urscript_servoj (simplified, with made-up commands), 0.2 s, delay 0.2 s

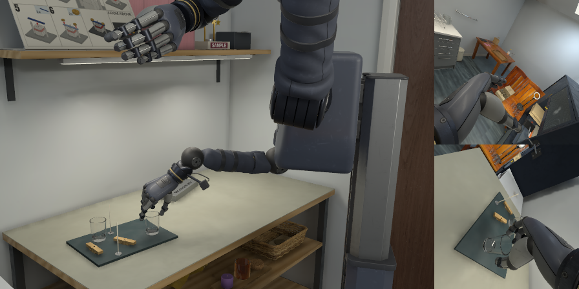R joints 15 27 -35 104 25 -55 -26, 529 -121 72, 36 -18 -92, 54 84 5, 41, tips 15 9 125, 15 85 125, 6 44 74, -10 40 66, -21 39 60. L joints 9 139 23 138 -96 110 14, 365 414 614, 77 50 -39, 55 -83 3, 96, tips 15 12 123, 21 -106 124, 4 -106 125, -13 -107 122, -28 -104 102. Torso joints 821. Base. Camera 23 1093 609, 23 -95 -23, -97 -24 1
right: servoj([0.2629, 0.4668, -0.6106, 1.8087, 0.4315, -0.9513, -0.4457])
right: rq_move(147)
right: set_thumb([0.015, 0.009, 0.125])
right: set_index([0.015, 0.085, 0.125])
right: set_middle([0.006, 0.044, 0.074])
right: set_ring([-0.010, 0.040, 0.066])
right: set_little([-0.021, 0.039, 0.060])
left: servoj([0.1512, 2.4232, 0.4070, 2.4142, -1.6762, 1.9115, 0.2428])
left: rq_move(0)
left: set_thumb([0.015, 0.012, 0.123])
left: set_index([0.021, -0.106, 0.124])
left: set_middle([0.004, -0.106, 0.125])
left: set_ring([-0.013, -0.107, 0.122])
left: set_little([-0.028, -0.104, 0.102])
set_torso([0.821])
set_base([0.000, 0.000, 0.0000])

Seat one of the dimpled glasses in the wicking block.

right: servoj([0.2567, 0.4639, -0.6142, 1.7915, 0.4270, -0.9302, -0.4500])
right: rq_move(152)
right: set_thumb([0.015, 0.013, 0.125])
right: set_index([0.015, 0.081, 0.125])
set_base([0.000, 0.000, 0.0001])
